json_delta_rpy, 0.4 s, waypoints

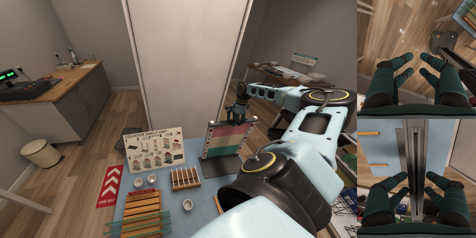R 318 -663 1150, -1 -1 -100, 86 -51 0, 36, tips 19 -25 130, 19 26 131, -19 26 131, -19 -25 131. L 204 499 1226, 0 0 -100, 0 -100 0, 12, tips 19 15 131, 19 -14 131, -19 -14 131, -19 14 131. Base. Head -40 40. Camera 116 -56 1628, 59 -49 -64, -64 -77 0

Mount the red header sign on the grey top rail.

{"right": {"position": {"x": -0.2, "y": 0.0, "z": 23.2}, "grip": 0.35, "thumb": {"thumb_x": 0.0, "thumb_y": -1.6, "thumb_z": 0.5}, "index": {"index_x": 0.0, "index_y": 1.3, "index_z": 0.0}, "middle": {"middle_x": 0.0, "middle_y": 1.6, "middle_z": 0.0}, "ring": {"ring_x": 0.0, "ring_y": -2.3, "ring_z": 0.0}}, "left": {"position": {"x": -0.2, "y": 0.3, "z": -0.1}, "thumb": {"thumb_x": 0.0, "thumb_y": 0.2, "thumb_z": 0.1}, "index": {"index_x": 0.0, "index_y": 0.0, "index_z": 0.1}, "middle": {"middle_x": 0.0, "middle_y": 0.0, "middle_z": 0.1}, "ring": {"ring_x": 0.0, "ring_y": 0.4, "ring_z": 0.1}}}
